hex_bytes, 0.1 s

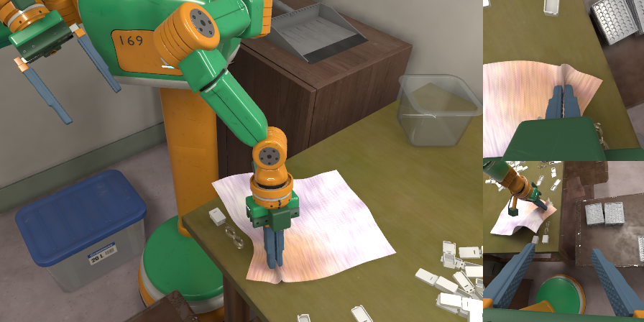R -240 376 553, 56 73 -39, -78 29 -56, 80. L 64 632 428, 8 97 -22, -95 0 -32, 2. Camera 1370, 0 67 74, 100 -1 0

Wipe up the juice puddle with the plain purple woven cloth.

7FD8017FD80080080000085F859818800800800FFF
